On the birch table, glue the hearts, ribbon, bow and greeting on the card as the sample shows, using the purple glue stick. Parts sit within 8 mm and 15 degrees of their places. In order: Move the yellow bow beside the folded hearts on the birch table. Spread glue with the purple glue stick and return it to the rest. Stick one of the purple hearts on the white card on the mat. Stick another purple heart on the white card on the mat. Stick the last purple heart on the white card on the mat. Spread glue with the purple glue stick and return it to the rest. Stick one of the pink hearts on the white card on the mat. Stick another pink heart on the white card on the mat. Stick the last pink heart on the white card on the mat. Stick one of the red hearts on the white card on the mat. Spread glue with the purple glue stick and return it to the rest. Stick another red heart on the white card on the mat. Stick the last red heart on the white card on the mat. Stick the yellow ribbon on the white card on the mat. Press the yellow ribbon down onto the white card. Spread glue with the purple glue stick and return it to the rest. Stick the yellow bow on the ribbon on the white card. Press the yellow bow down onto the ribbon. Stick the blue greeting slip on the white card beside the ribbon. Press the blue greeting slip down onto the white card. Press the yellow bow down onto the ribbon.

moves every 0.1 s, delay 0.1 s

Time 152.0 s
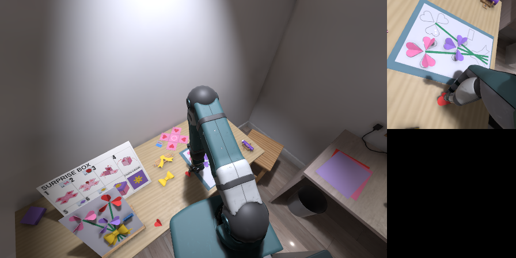C551 R501733354441580488578560517000t515541624i516552626m506544568e512587346

R508485523501477500500
R510494531502469500500m500500497
R511499536502464500500
R510501536502461499500
R510501536502460499500m500501499
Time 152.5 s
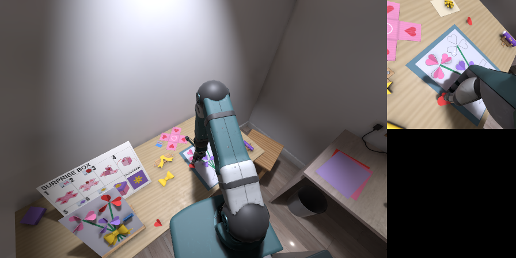C551 R506728368454581463560559554000t515541624i516552626m506544564e519582346

R510501536503459499500
R509502536503458498500
R509502535503457498500
R508502534503456498500
R508501533503456497500
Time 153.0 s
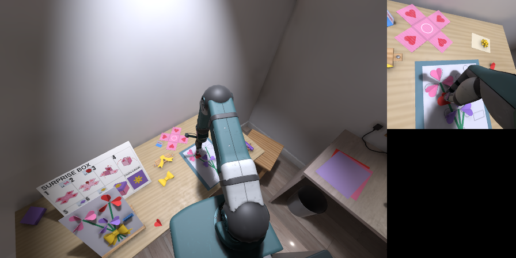C551 R512729385493583445507555583000t515541624i516552626m506545563e524589350

R508501532503458497500
R508502527503464497500
R506501520503473498500
R504501511502483499500
R501500505501492499500
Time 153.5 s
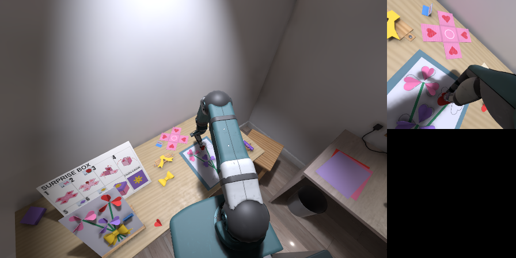C551 R517729400529585457458552574000t515541624i516552626m506545563e525597353

R500500501
hold
hold
R500502500
R500505500
R499511500
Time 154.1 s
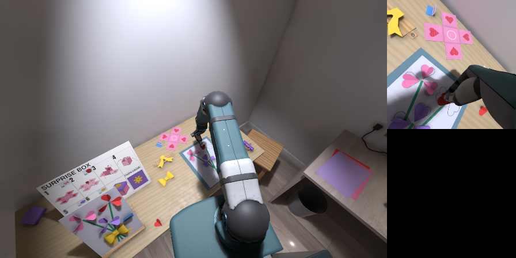C551 R517730400531585458456552573000t515541624i516552626m506545563e525598353

R499516500
R499517500500500500500
R500515500
R500510500
R500505500
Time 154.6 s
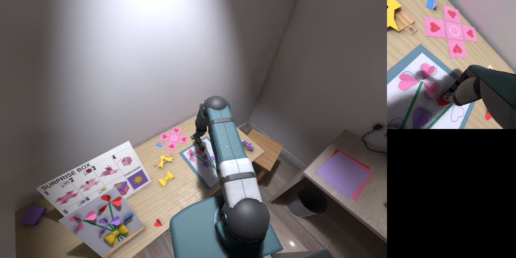C551 R517737400531585458456552573000t515541624i516552626m506545563e525604354

R500502500
hold
hold
Rt501506498i501494498
Rt500502499i500498499
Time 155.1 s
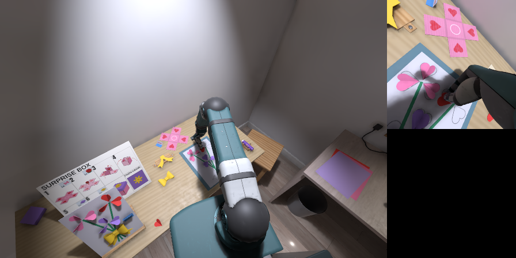C551 R517738401531585458456552573000t515541624i517552626m506545563e525605355

Rt500499500i500501500
Rt500497500i500503500
Rt500495500i499505500
Rt500493500i499508500m500500502
Rt500496500i499506500m500499507
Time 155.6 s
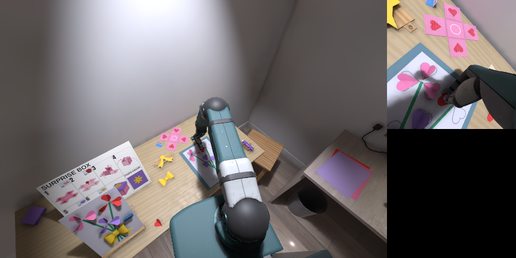C551 R517738400531585458456552573000t515537624i516555625m506545563e525605355

Ri499505500m500499505
Ri499505501
Rm500499504
R499499501
R498495502i499505501
R498489504m500500502
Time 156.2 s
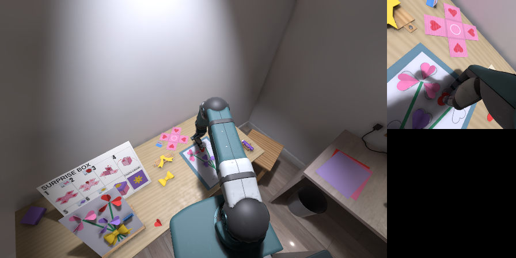C551 R517738401531585458456552573002t515534624i516559625m506543571e524605355

R501481505500501500500i500501500m500501502
R506476504501504501500i500498500
R521477501504512502500
R538480499507521503500
R555487498511529504500
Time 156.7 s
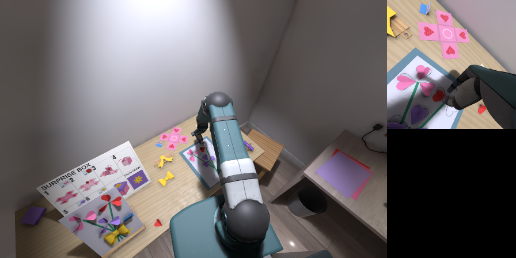C551 R520729402527587458461550578004t515533624i515561626m506544574e527597353

R566493496513535505500
R572496494514537505500
R573497494515537506500
R573497494515537506500
R573498493516536506500
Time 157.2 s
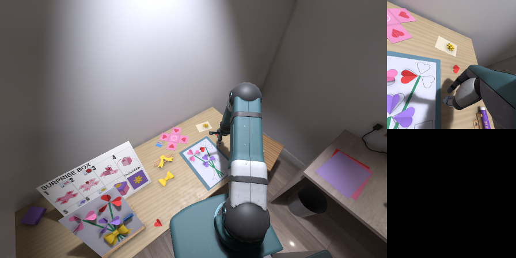C551 R551725401496596473512528595003t515533624i515560626m506544574e548587350

R573498493517535505500
R573498492517534505500
R570498492517532505500
R565499492517529505500
R552500494514523504500
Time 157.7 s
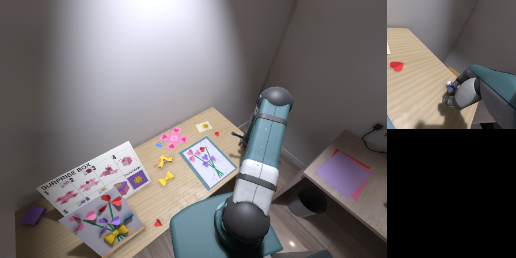C551 R586723400479597510566506575003t515534624i515560626m506544574e570588345

R536500496509515502500
R519500497505507501500
hold
hold
R501501499500500500500
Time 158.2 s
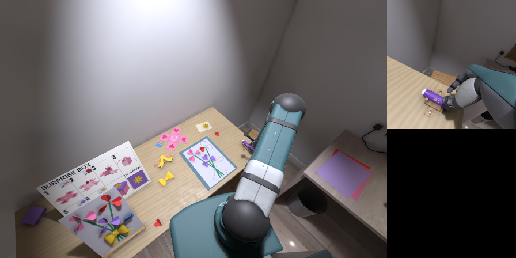C551 R602723399479593530582500557003t515533624i515560626m506544574e578591342

hold
R501500500t500496501i500506501m500500504
Rt500482503i499521503m499502520
Rt500466501i501534501m498523542
Rt501461498i505536497m496555545
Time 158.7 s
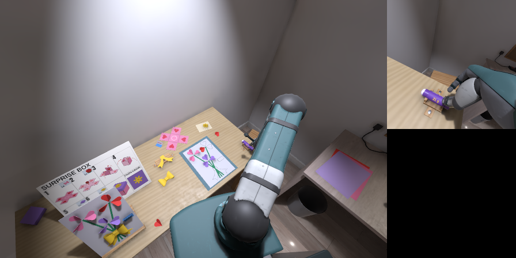C551 R602723399480593530582500557012t515528626i515568628m506543581e579591342

Rt501471496i506525495m499553529
Rm500540509
Rt500494498m501518500
hold
Rt500505501i501498500m500494499
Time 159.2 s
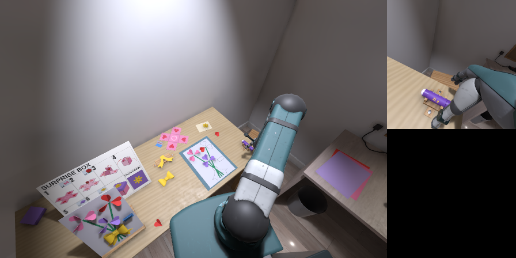C551 R602723399480593530582500557096t516489623i520601626m504603626e579591342

R499502501t500516502i501491500m500489500
R499505503500499500500t500516501m500488500
R497511507t500512500i500495498m500488500
R496516510500498500500t499509500i500493499m500488500
R495520511500498500500t499512500i500490500m500488500
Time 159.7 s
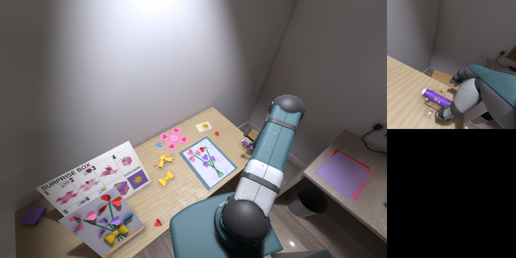C551 R602725400479593530582500558072t516504625i521592626m504592625e578593343

R495520510500498500500t500512500i500488500m500488500
R497518506i500489500m500495500
R499514502t500502500i500495500m500495500
R500510500t500498500i500499500m500499500
R500507500t500503499i500498499m500497499
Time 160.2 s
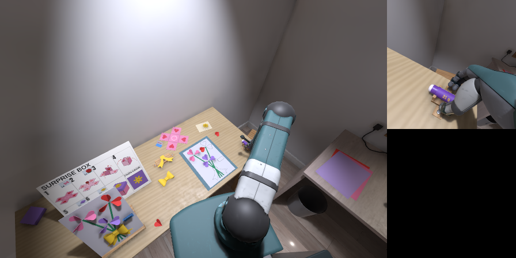C551 R600735404479593529580500560045t515517625i521577626m504578625e578603346

Rt500502500i500498500m500499500
Rt500503500i500497500m500498500
Rt500499500i500501500m500501500
Rt500499500i499500500m500499500
Rt500505500i500495500m500495500
Rt500505500i500496500m500495500
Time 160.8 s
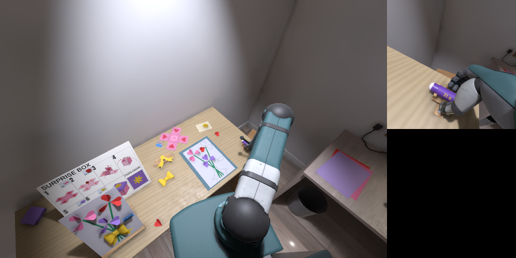C551 R600737404479593529580500560042t515518624i521575625m504575625e578605346

Rt500505500i500495500m500495500
Rt500504500i500495500m500495500
Rt500504500m500495500
Rt500504500i500495500m500495500
Rt500505500i500495500m500495500
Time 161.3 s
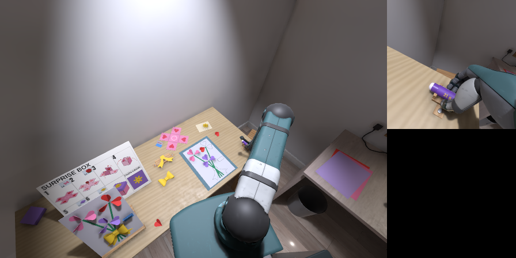C551 R600737404479593529580500560026t515525625i521567625m504567625e578605346

Rt500505500i500495500m499500500
Rt500505500i501500500m500501500
Rt500503499i500497499m500497499
Rt500510497i500492498m501494498
Rt501516495i499487496m500491497
Rt501517494
Rt501518494i499487496m500492497
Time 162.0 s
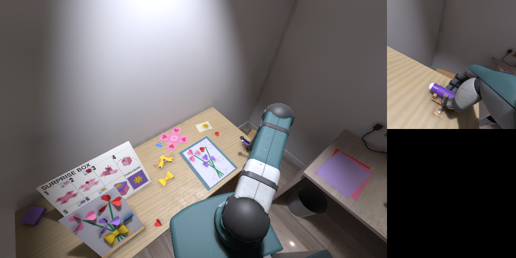C551 R600736404479593529580500560019t515530624i521563625m504565625e578605346

hold
Rt501517495
R500499499
R500494499
R500488499
R500478499
R498472500500498499500
R492470502499493495500
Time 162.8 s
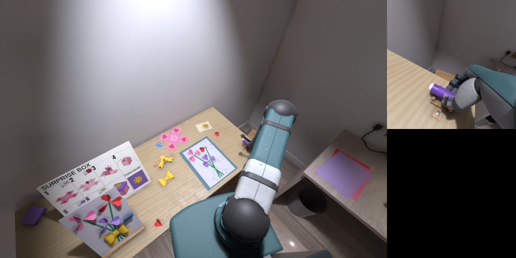C551 R600730404479593529580500560019t515530624i521563625m504564625e578600345

R482475502498486490500
R470484503497477484500
R460493503497471479500
R455498504497468476500
R454500503497467475500
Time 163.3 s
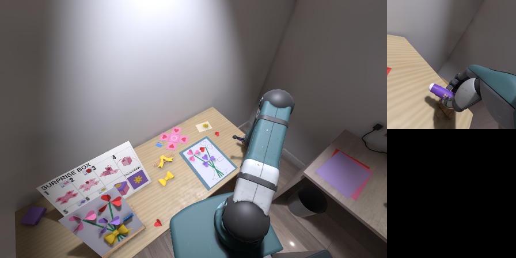C551 R587721404496598520551485584019t515530624i521563625m504564625e570590345

R453500503498467474500
R452501502499467473500
R452502502500468473500
R453502501501469473500
R454502500502469472500
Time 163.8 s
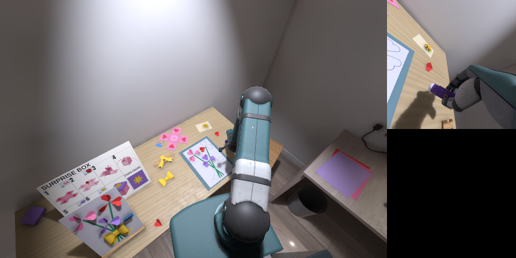C551 R565721405531592526485477596019t515530624i521563625m504564625e556591350

R454502500503470472500
R454502500504471472500
R455503499506471471500
R457503499507473471500
R460503499507476473500
